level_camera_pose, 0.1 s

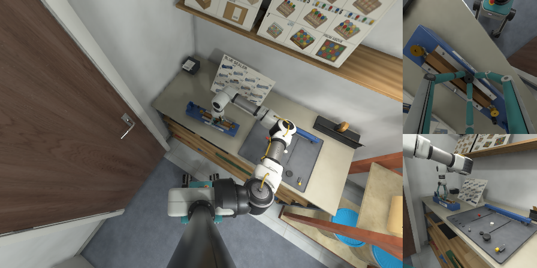R 98 1023 487, -1 100 3, -97 -2 25, 26, tips 0 -20 199, 14 12 199, -17 9 198. Base. Camera 1104, 0 93 36, 100 0 0
R525756372499600503403498525026t500500500i500500500m500500500 B500500500

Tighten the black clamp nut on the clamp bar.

R525756372497600501404498472028i503500500
